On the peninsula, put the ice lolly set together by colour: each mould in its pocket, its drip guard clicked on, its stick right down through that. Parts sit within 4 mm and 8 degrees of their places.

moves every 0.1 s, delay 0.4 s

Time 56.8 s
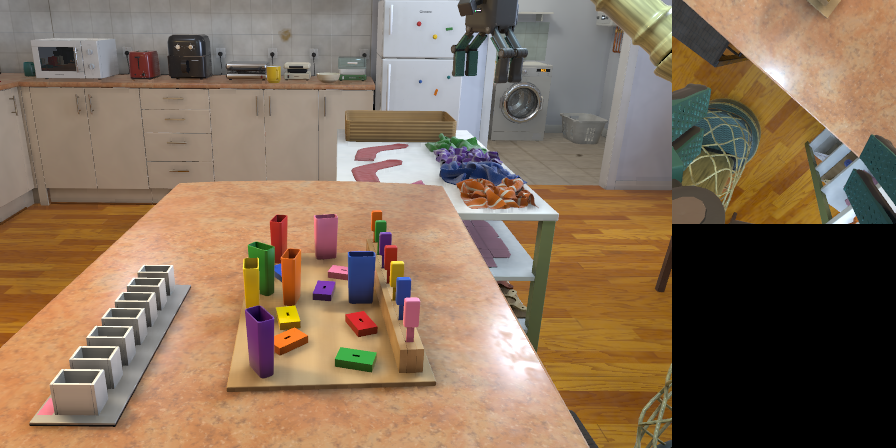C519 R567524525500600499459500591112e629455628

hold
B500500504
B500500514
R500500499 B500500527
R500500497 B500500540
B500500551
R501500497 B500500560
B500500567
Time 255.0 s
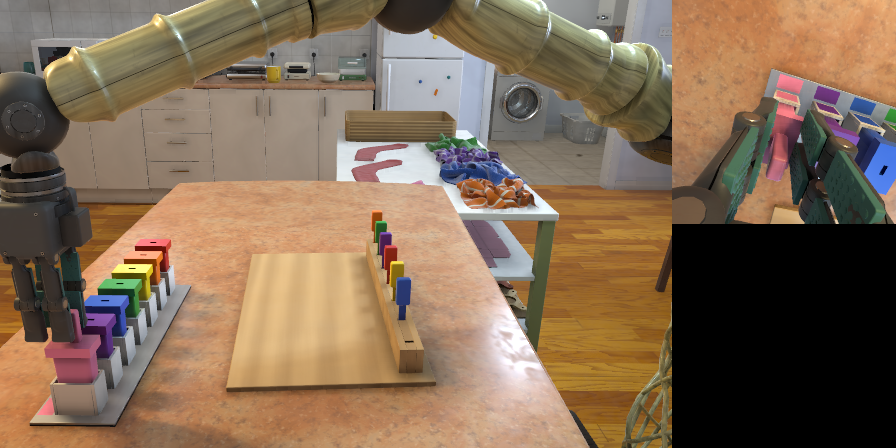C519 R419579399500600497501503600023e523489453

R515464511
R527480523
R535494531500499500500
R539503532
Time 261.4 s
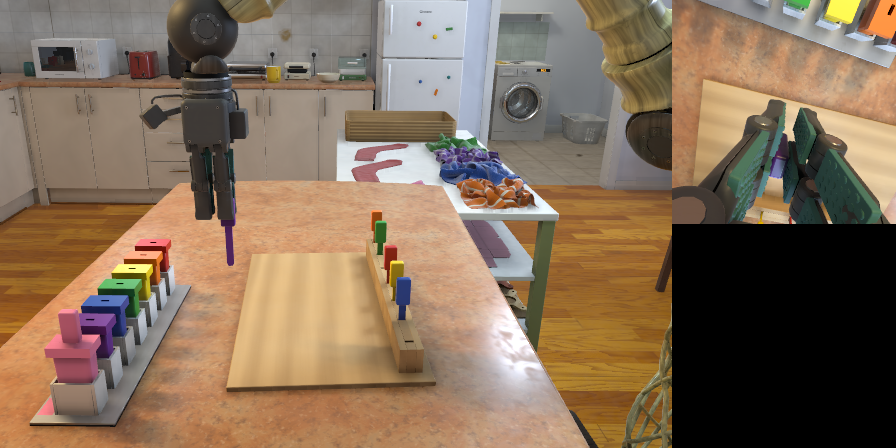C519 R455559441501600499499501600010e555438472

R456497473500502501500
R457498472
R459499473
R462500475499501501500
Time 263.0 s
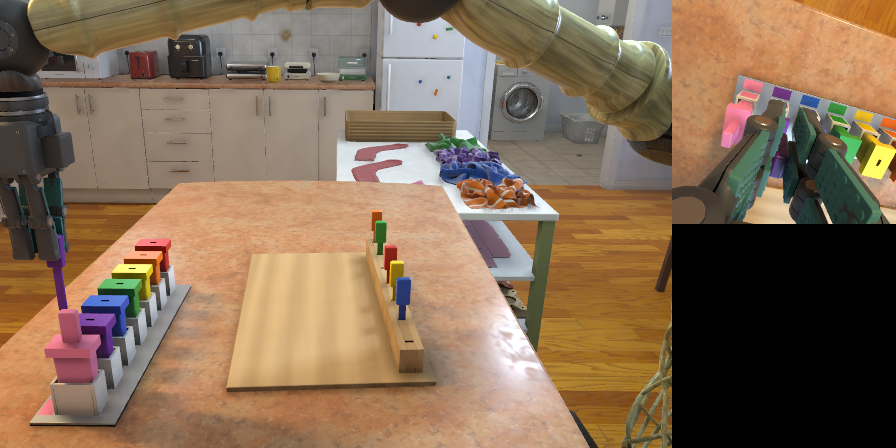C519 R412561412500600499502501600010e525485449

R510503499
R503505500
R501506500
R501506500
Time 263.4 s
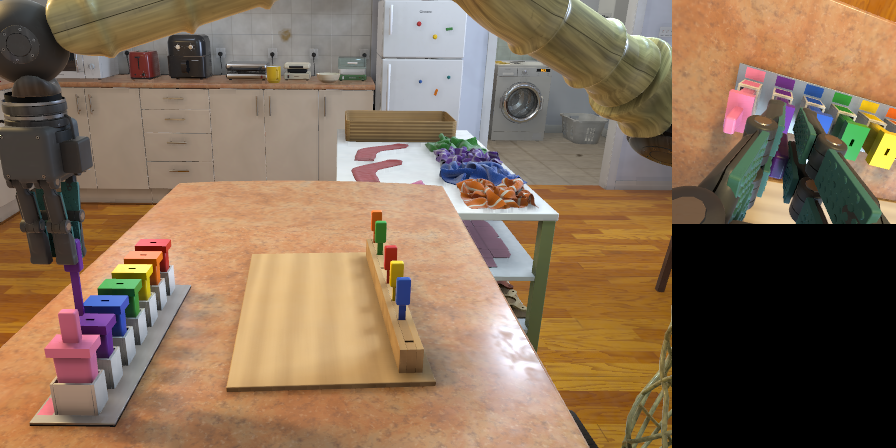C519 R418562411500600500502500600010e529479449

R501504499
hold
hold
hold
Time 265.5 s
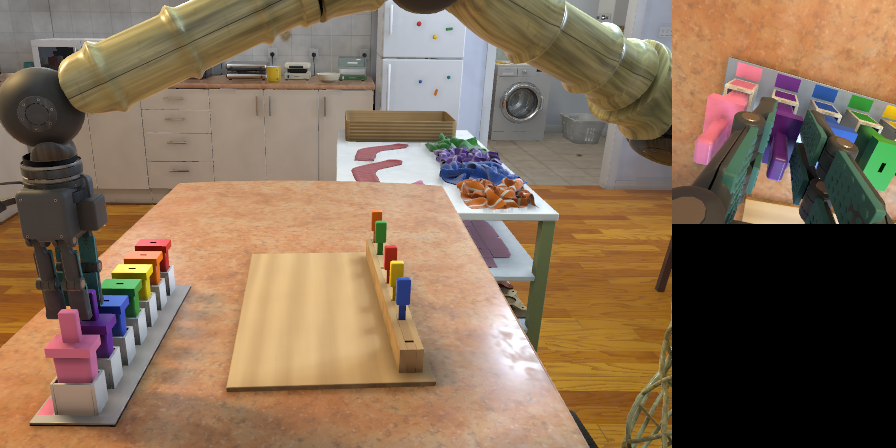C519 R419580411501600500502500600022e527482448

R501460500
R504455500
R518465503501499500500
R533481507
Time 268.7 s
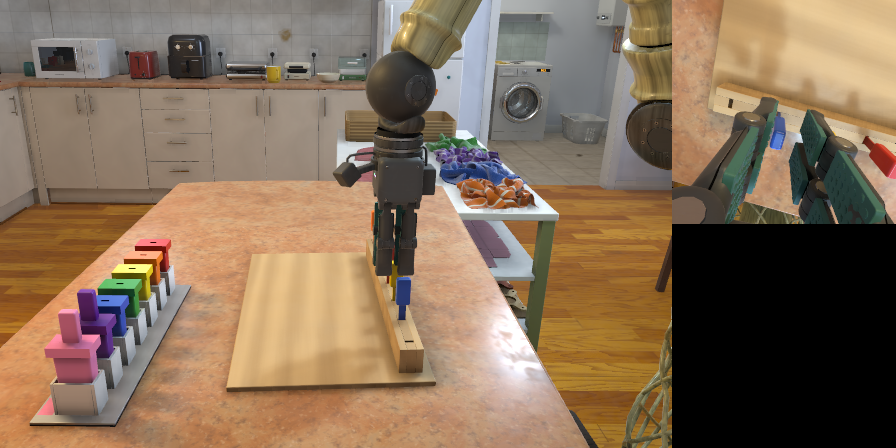C519 R519576436500600500495500600023e583421466

hold
hold
R500499499500500500477
hold
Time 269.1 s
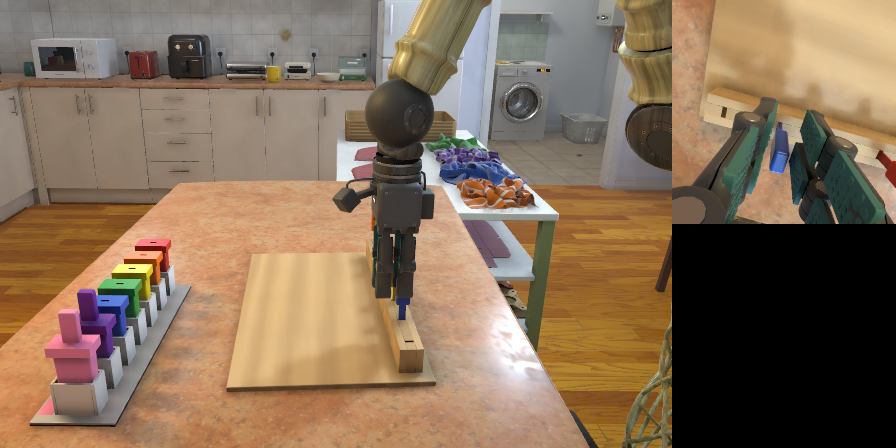C519 R519585435500600500494500600023e577425462

R500500500
hold
hold
hold
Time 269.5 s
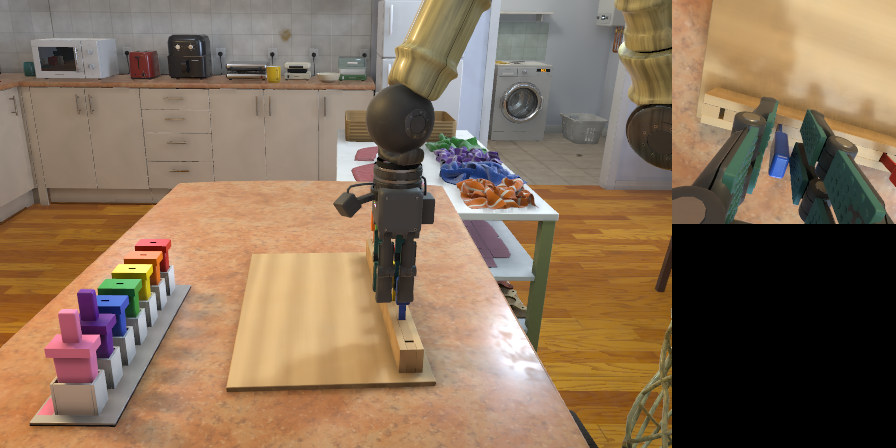C519 R519586435500600500494500600022e576425462

R500486500
R500470500
R501457500e529482518
R497453499
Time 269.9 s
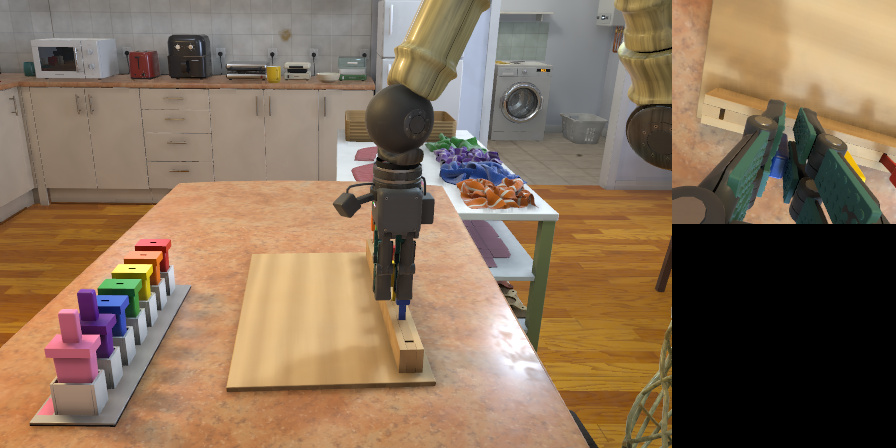C519 R519586435500600500494500600010e576425462

R480462498
R462477496
R450489495500501499500
R446496495
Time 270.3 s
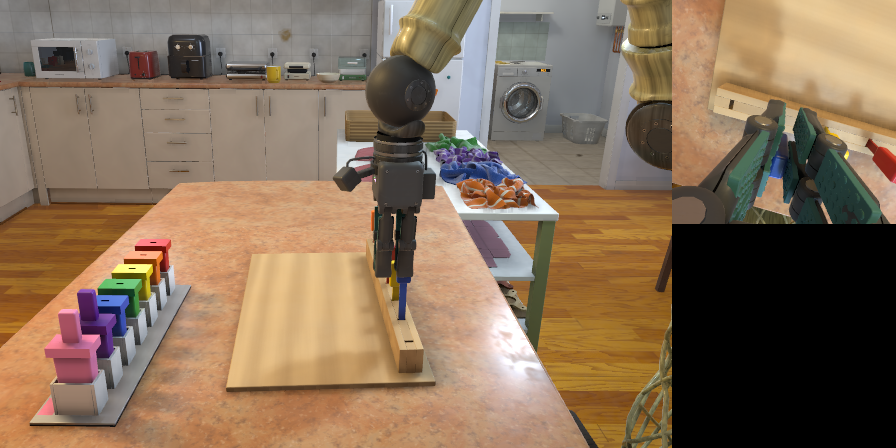C519 R519574435500600499494501600010e584420467

R446497495500501501500
R447496495
R447496495500501501500
R447498495
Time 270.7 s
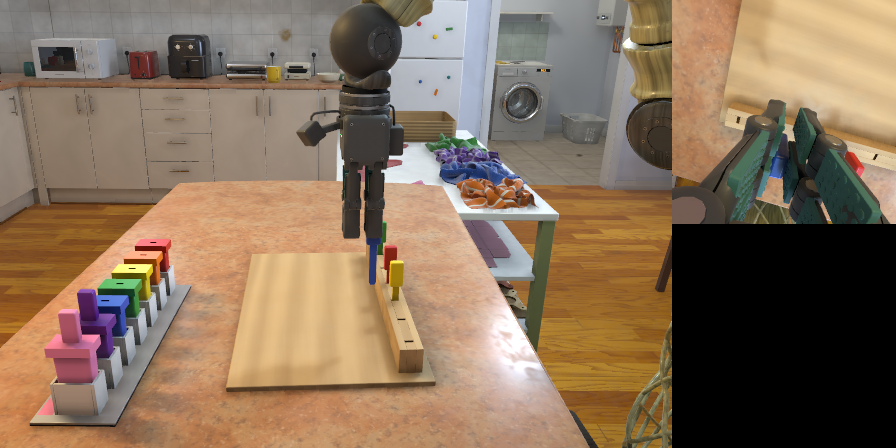C519 R505562433501600500494500600010e583420470

R446498495500501501500
R447497494
R448496494499501501500
R447497494499501501500
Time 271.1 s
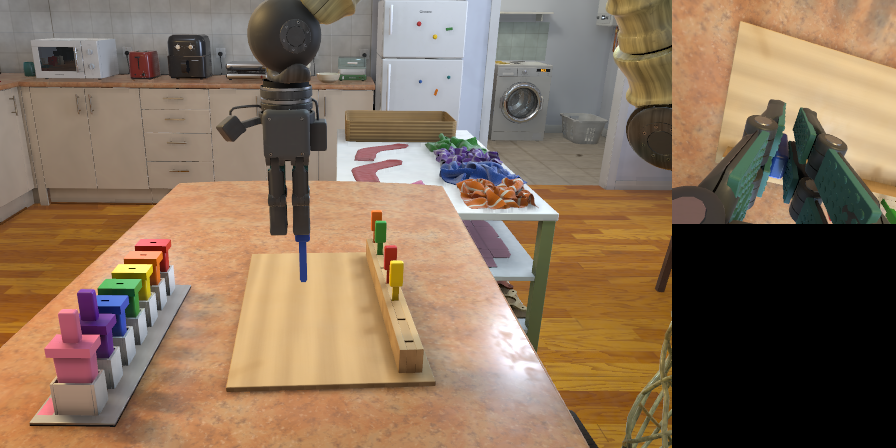C519 R481560431501600500496500600010e569429467

R447497495500501501500
R446497495500501501500
R447497494
R448497494500501501500
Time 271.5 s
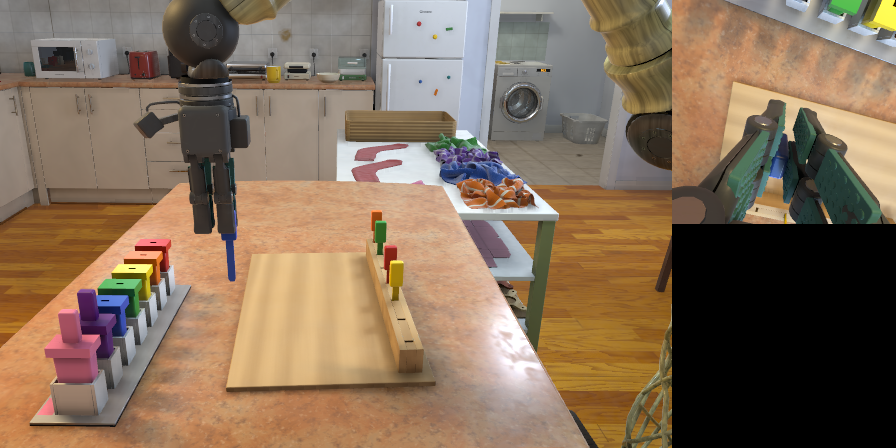C519 R457559429501600499497501600010e554440464

R448497494
R451500494499501502500
R466509496
R482515498500501501500
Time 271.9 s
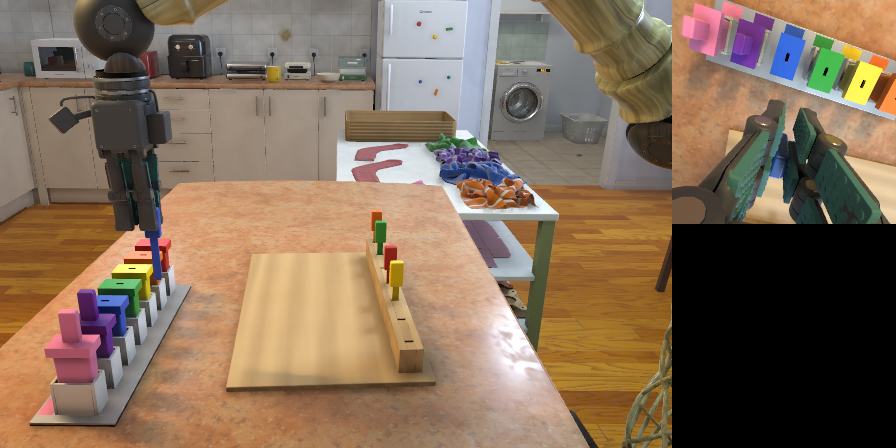C519 R433557426501600499499501600010e540456461

R494510499
hold
R502499499
hold
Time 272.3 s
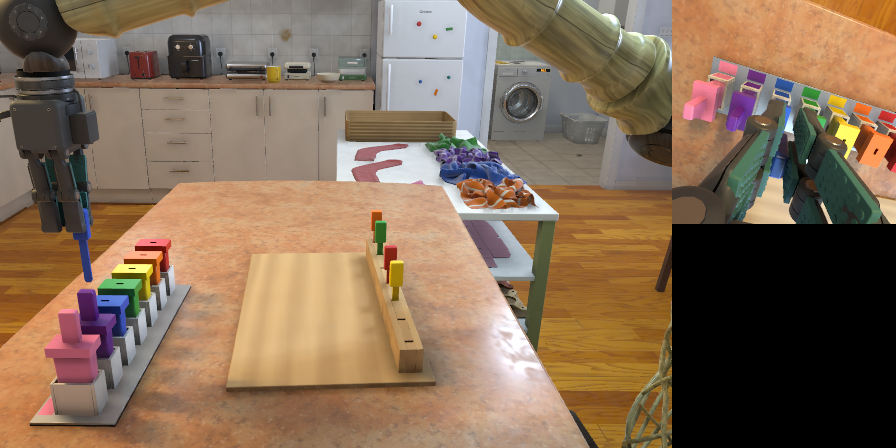C519 R413559425501600499500501600010e527476457

R501500500
R508502499
R517502499500499500500
R520500499
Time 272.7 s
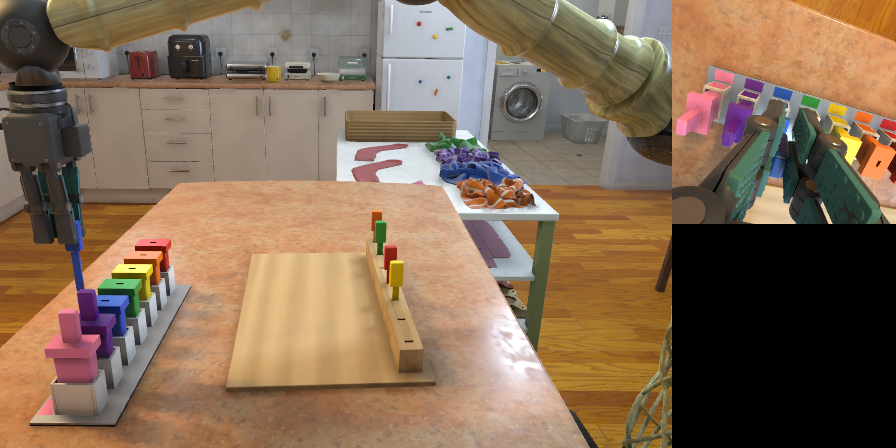C519 R412561424500600499501501600010e526480456

R517500499
R509503499
R503505499
R500506500
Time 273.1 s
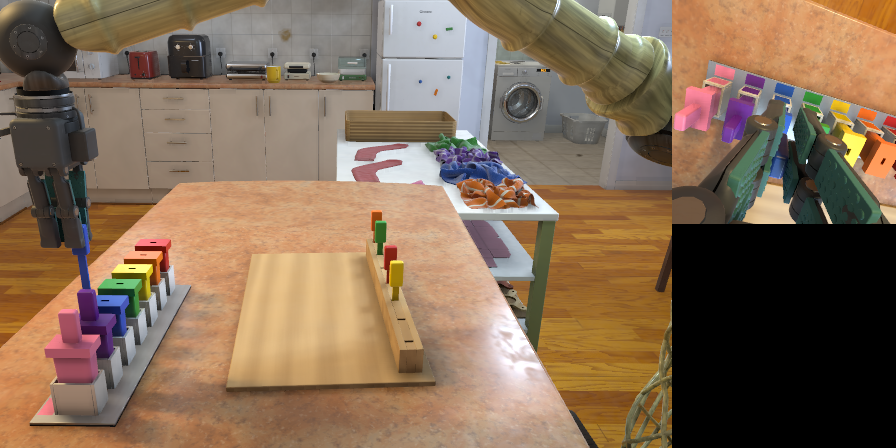C519 R415563424500600499500501600010e528476457

R500507500
R501504500500500501500
hold
hold
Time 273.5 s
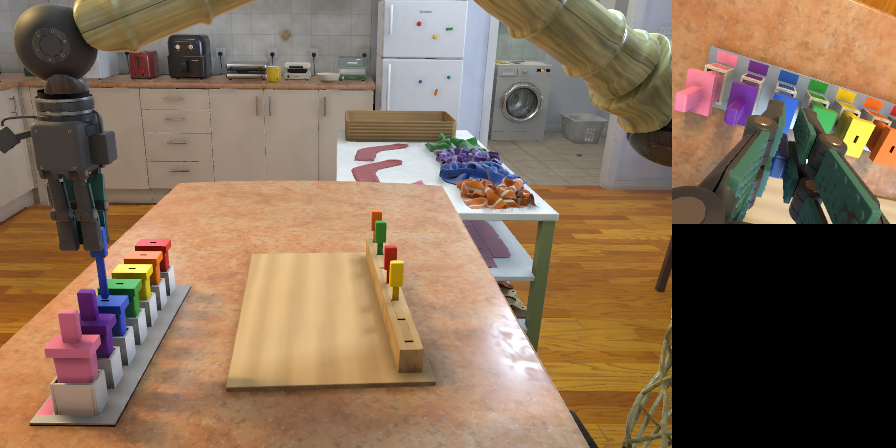C519 R419564424500600499500501600010e530471457

hold
R500511500
R501521499
R501527500
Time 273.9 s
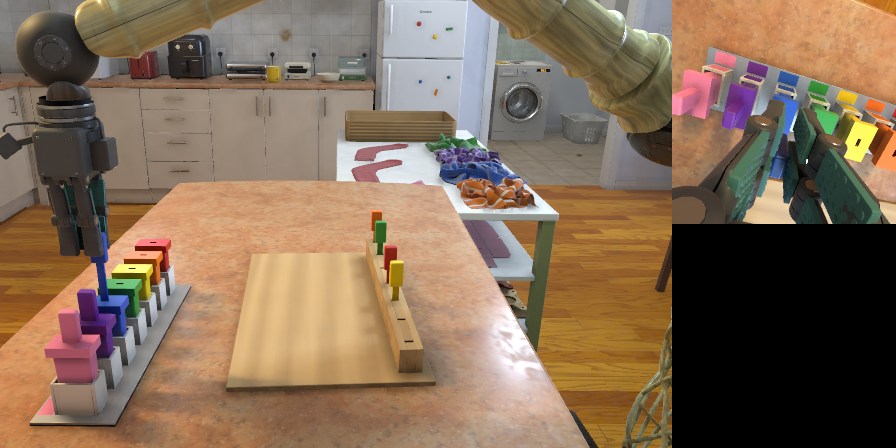C519 R419565424500600499500501600010e530472457

R500528500
R500525500
R501521500
R501513500
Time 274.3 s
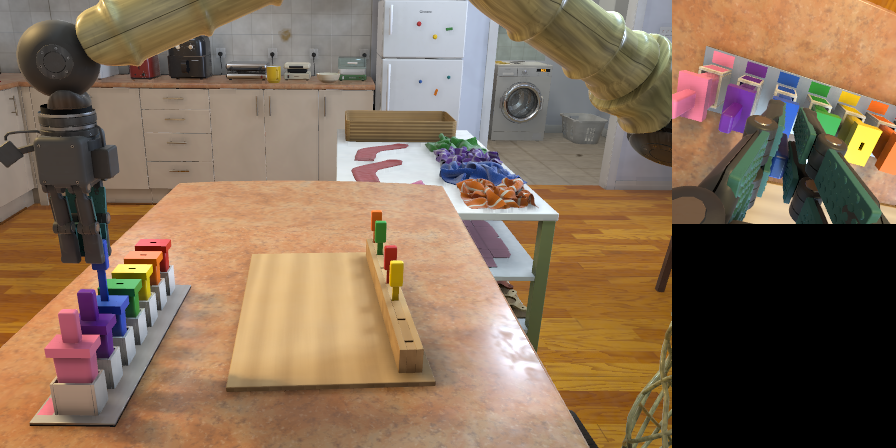C519 R419569424499600499500501600010e529473457

hold
hold
R500503500
R500501500500500500512
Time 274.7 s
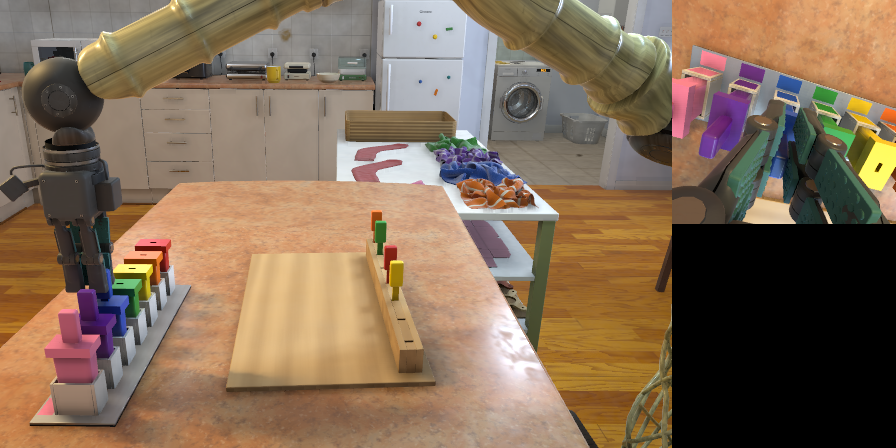C519 R419579424500600499500501600010e527477456

hold
hold
hold
R501496499
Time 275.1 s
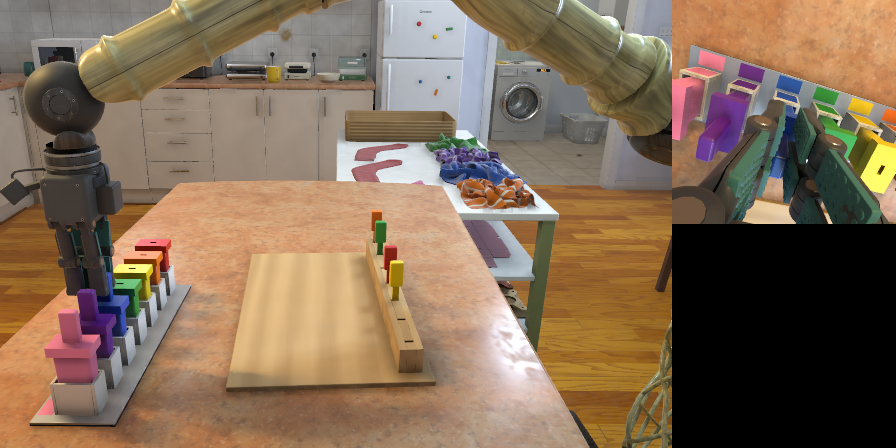C519 R419579424500600499500501600011e527477456

R501485499
R501472500
R501458500
R504453502
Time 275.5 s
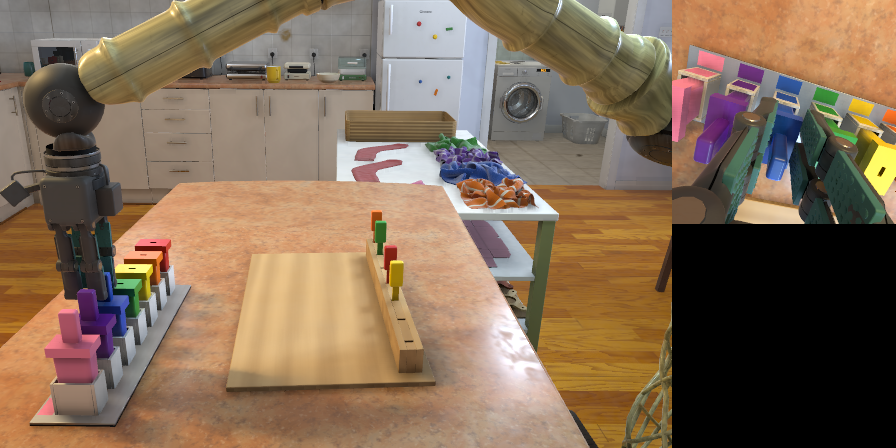C519 R419579424500600499500501600023e527477456

R517465511
R532483522
R540496529500499499500
R542504531e523464526
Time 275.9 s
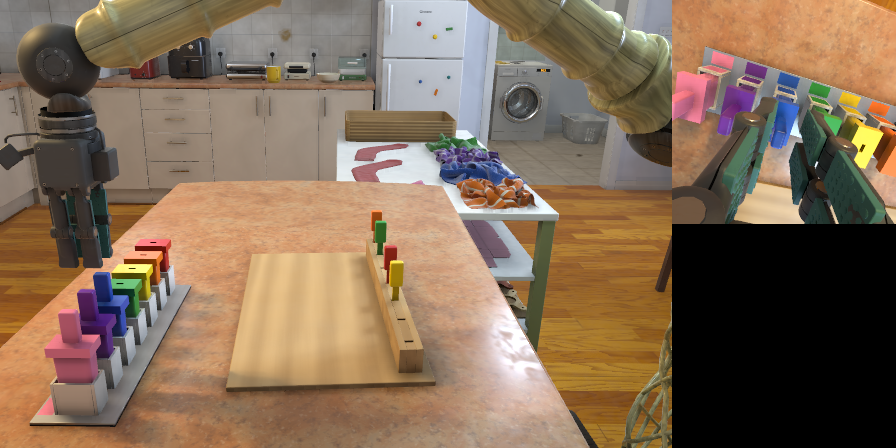C519 R419565424499600499500501600023e529473457

R543508531e523468525
R543509531501499500500e524471523
R543508530e523474521
R543507530
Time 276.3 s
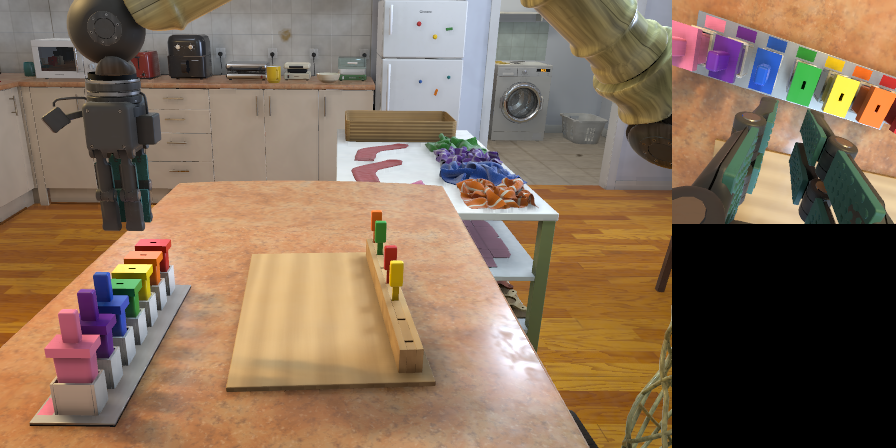C519 R433559434499600499499501600023e539457464

R543507530500499499500
R543508531
R543508531
R543508530501499499500
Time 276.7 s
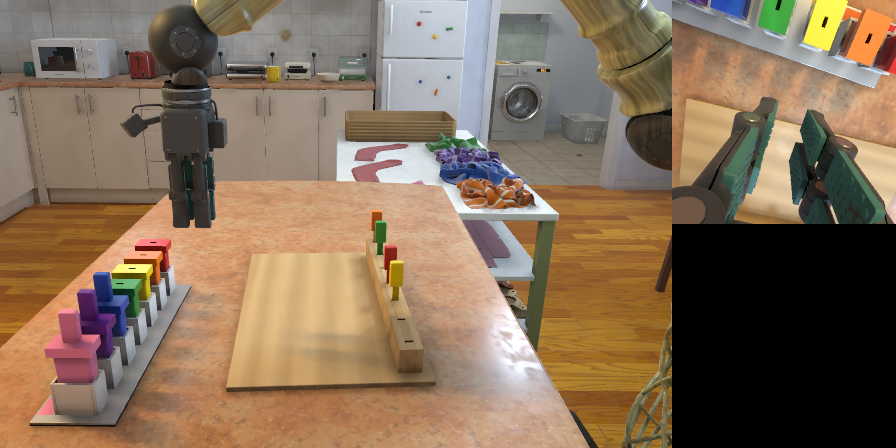C519 R451563448499600499498501600023e549443475

R543507529
R542507529
R542508530500499499500
R542508531
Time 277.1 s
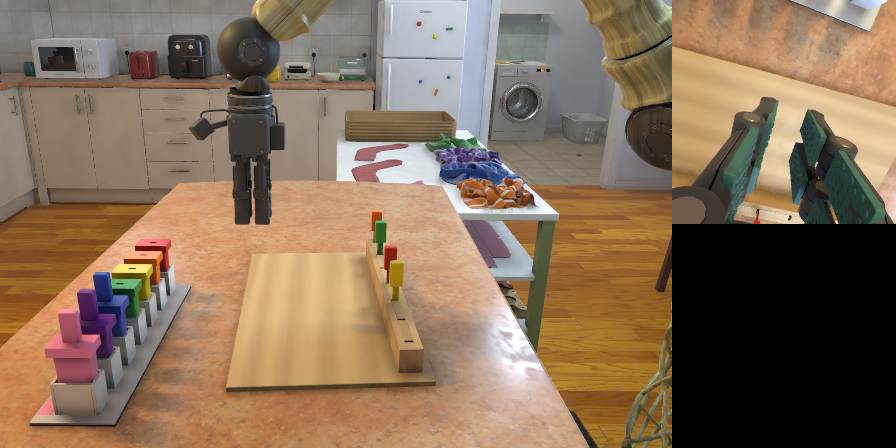C519 R470567462499600499497501600023e560433484

R542508531
R542507529e521490519
R542507528501499499500
R540507528
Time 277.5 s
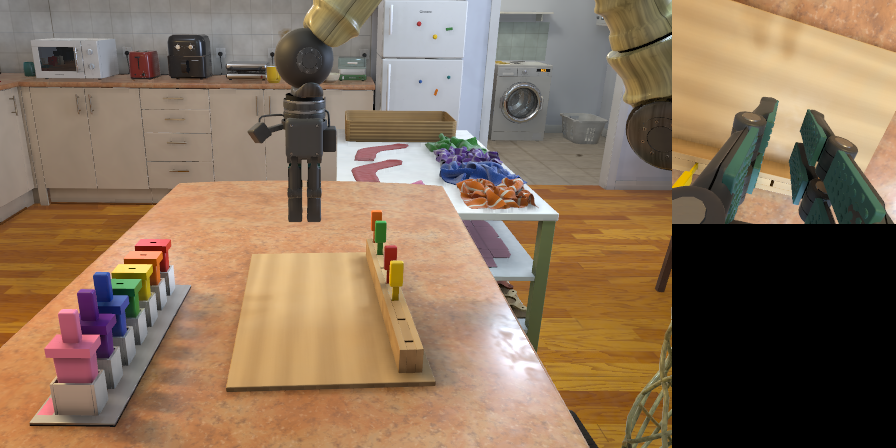C519 R489571475499600499495501600023e569427493

R532506522e515493505
R522504515e510494495
R511502507e504497492
R503500502e501499495
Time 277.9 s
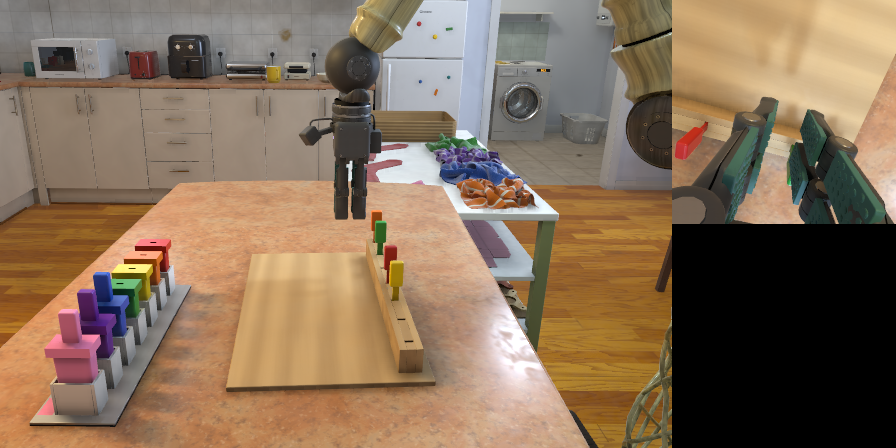C519 R507574489500600499494501600023e579422502

R500500500500499500500e500500498
hold
R500499500
hold
